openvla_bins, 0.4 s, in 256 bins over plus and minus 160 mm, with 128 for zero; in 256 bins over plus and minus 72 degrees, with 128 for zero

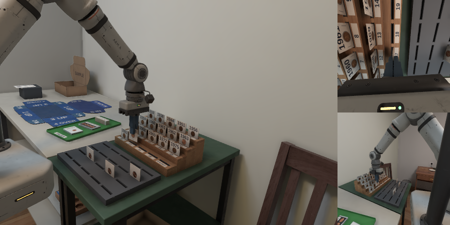R -135 70 899, -8 96 27, -66 15 -73, 0. Base. Camera 1238, 8 -96 -28

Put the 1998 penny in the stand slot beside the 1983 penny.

128 131 133 127 135 130 2 128 128 128
